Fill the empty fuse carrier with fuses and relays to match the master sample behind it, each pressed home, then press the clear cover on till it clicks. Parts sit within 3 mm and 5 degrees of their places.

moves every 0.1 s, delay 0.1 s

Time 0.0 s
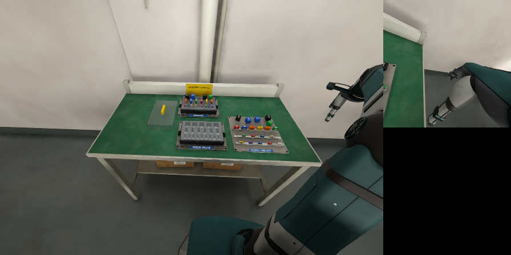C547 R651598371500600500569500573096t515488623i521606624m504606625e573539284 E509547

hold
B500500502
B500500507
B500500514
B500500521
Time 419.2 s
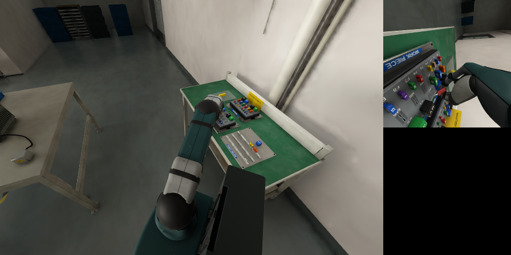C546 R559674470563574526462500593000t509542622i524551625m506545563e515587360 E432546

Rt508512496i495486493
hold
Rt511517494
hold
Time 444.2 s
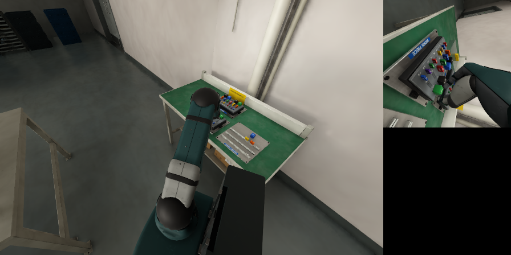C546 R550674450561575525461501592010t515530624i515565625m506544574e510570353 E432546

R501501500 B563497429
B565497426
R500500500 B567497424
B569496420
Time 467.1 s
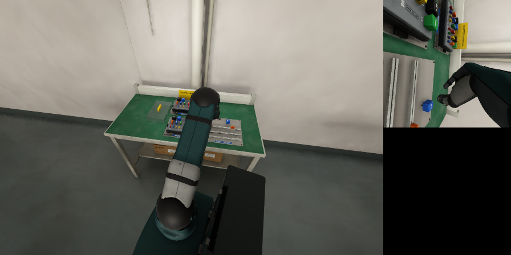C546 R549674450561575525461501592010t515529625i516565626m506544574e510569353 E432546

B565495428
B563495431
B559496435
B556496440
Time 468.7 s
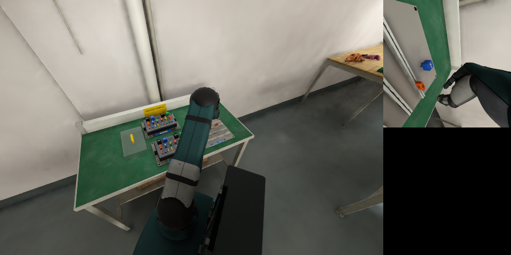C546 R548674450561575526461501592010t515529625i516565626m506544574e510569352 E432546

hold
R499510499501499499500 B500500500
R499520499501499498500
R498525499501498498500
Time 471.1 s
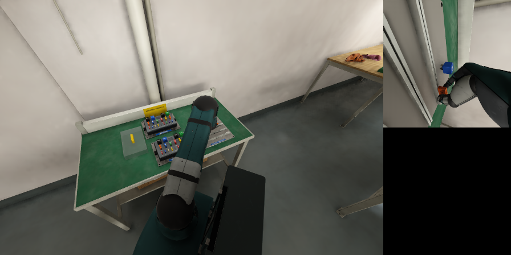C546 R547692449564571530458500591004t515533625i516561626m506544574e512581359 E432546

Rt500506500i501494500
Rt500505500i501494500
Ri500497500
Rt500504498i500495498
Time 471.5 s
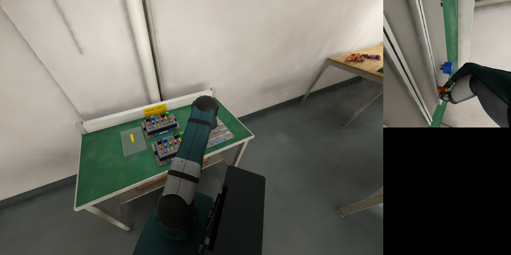C546 R547692449564571530458500591000t515536625i516557627m506544574e512581359 E432546

Rt501508496i501491496m500500497
Rt501510496i502490496
Ri502489497m500500497
Rt501510497i502490497m500500497
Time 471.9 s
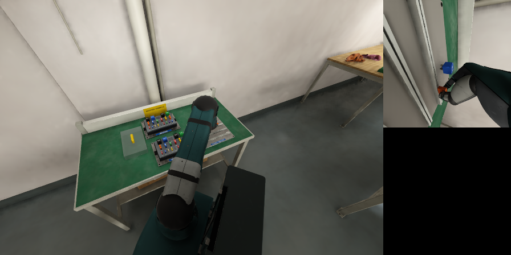C546 R547692449564571530458500591000t515537624i516556626m506544571e512582359 E432546

Rm500500497
Rm500500497
R501498500
R501491500m500500497
R501483500
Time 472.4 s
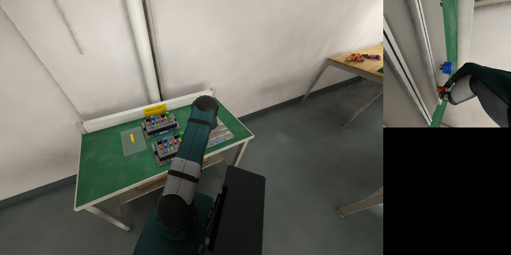C546 R547690450564571530458500591000t515537624i517556626m506544568e512580358 E432546

R503474502500501501500
R508467508m500500497
R517468518499501500500
R525474527499502500500
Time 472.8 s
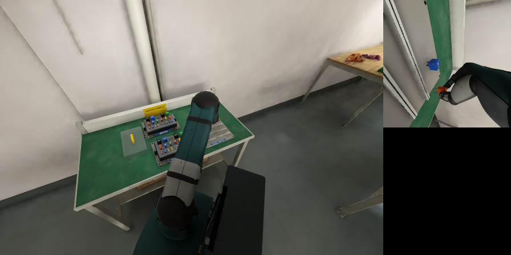C546 R551678454564572528459500591000t515537624i517556626m506544564e512575355 E432546

R527485530500502500500m500501498
R524495527500502500500
R515499516
hold
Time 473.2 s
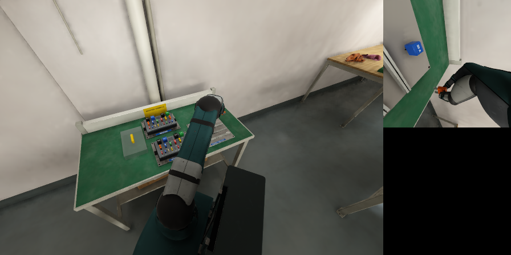C546 R561674464564572526462501593000t515537624i517556626m506545563e515582357 E432546

hold
R499500499501500500500
hold
hold
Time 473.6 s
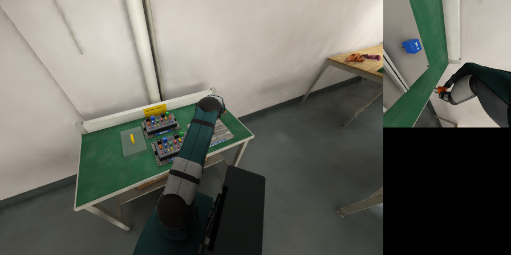C546 R561674464565572526462500593000t515537624i517556626m506545562e515582358 E432546

hold
B497500503
B492500508
B487500514
B482500519
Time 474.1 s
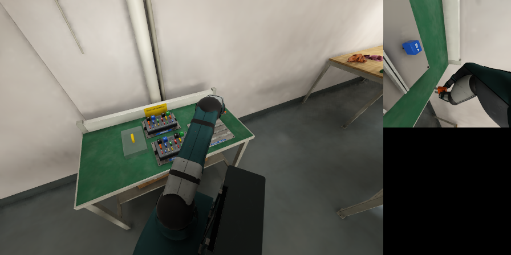C546 R561674464565572526462500593000t515537624i517556626m506545562e516582357 E432546

B476500524
R499499500t502510497 B471499530
R500499500 B466499536
B462499540
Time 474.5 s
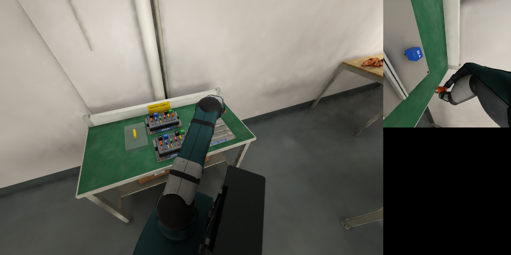C546 R561674464564572526462500593000t515537624i517556626m506545562e516582357 E432546

B457498545
R500500500 B453498551
R499500500 B448498554
B445497558
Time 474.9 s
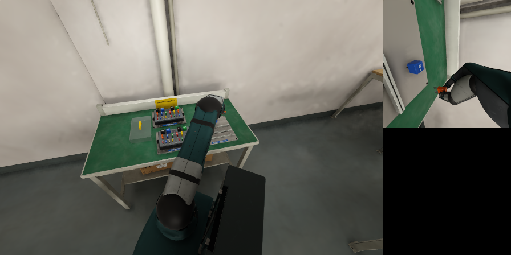C546 R561674464565572526462500593000t516537624i517556626m506545562e517582357 E432546

B442497564
B439496566
B435496569
R500500500 B433496570
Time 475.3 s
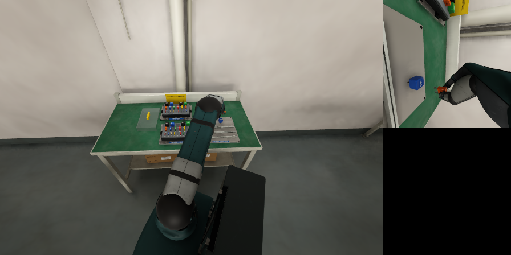C546 R561674464564572526462500593000t516537624i517556626m506545562e517582357 E432546

B432495573
B430495576
B428495575
B428495576
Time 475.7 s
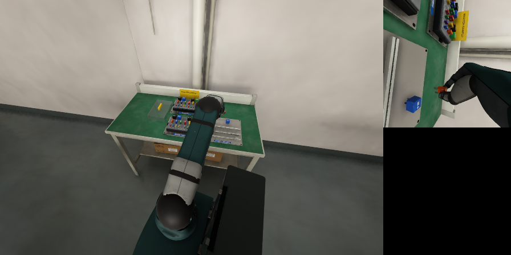C546 R561674464564572526462500593000t516537624i517556626m506545562e517582357 E432546

B428494578
B427494578
B427494576
B429494574
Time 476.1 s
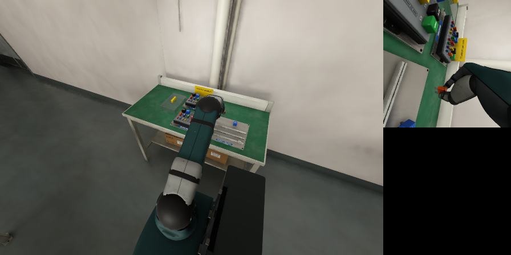C546 R561674464564572526462500593000t516537624i517556626m506545562e517582357 E432546

B430495573
B432495571
B433495571
B436495568
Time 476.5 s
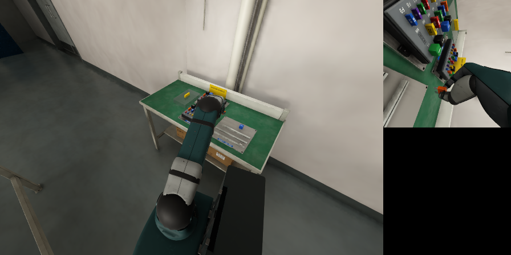C546 R560674464564572526462500593000t516537624i517556626m506545562e516582357 E432546

Rt503509497i501490496 B439495565
B442496560
B445496555
B449496552
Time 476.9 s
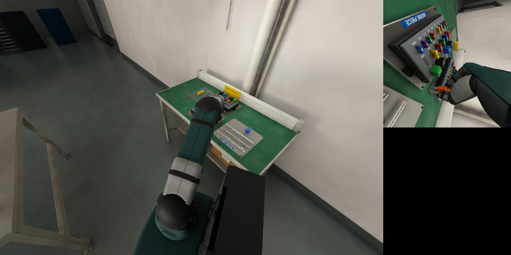C546 R561674464564572526462500593000t517537624i516556625m506545562e516582357 E432546

R500500501 B453497547
B457498540
Rt500510498 B461498536
B466498532
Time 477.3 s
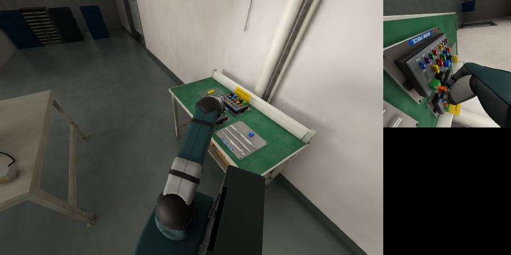C546 R561674464564572526462500593000t517537624i516556625m506545562e516582357 E432546

R499500500 B472499526
B477499520
R500500500 B482499515
R501500500 B487499510
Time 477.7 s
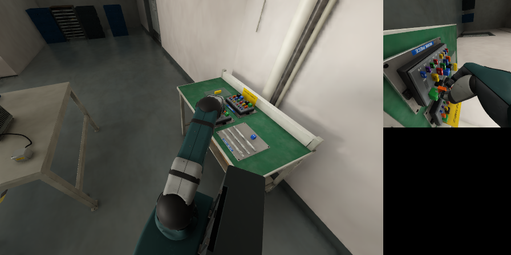C546 R561674464564572526462500593000t516537625i516556625m506545562e515582357 E432546

B492499506
hold
hold
hold
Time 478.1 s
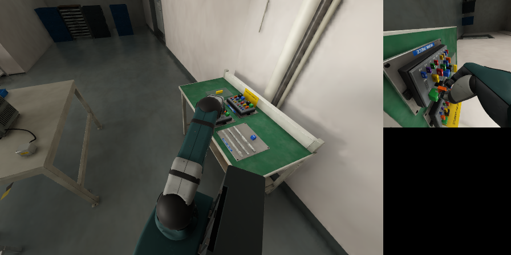C546 R561674464565572526462500593000t516537625i516556625m506545562e515582358 E432546

hold
hold
hold
hold
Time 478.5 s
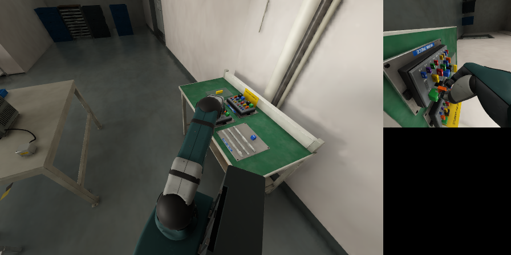C546 R561674464565572526462500593000t516537625i516556625m506545562e515582358 E432546

hold
hold
R499507502500499499500
R499515504500498497500
